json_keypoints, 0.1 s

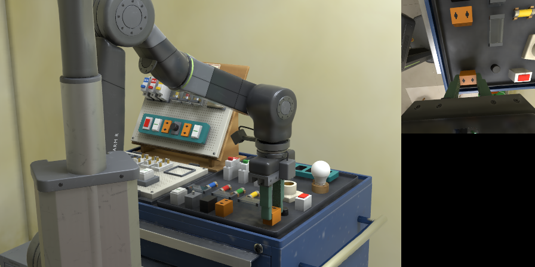R 130 -430 39, 0 0 -100, 54 -84 0, 35. Base. Camera -986 140 547, 90 -34 -26, -36 -93 -2
{"arm": {"points": [129.6, -429.7, 159.5, 115.1, -406.7, 39.4, 144.7, -452.7, 39.5]}, "base": [0.0, 0.0, 0.000]}

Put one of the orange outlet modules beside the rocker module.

{"arm": {"points": [158.5, -412.2, 181.1, 153.4, -404.0, 61.1, 164.2, -420.8, 61.1]}, "base": [-0.1, 0.2, 0.000]}
